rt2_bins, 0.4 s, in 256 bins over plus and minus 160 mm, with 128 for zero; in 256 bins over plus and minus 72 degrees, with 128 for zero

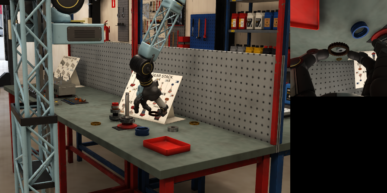R 479 36 141, 40 33 -86, -41 90 15, 46, tips 0 -36 159, 30 95 176, 0 33 162, -30 95 176. Camera -356 -1657 544, 41 89 -17, 91 -42 1

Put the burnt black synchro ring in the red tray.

0 122 63 98 132 130 121 204 128 128 128 128 128 128 128 128 128 128 128 128
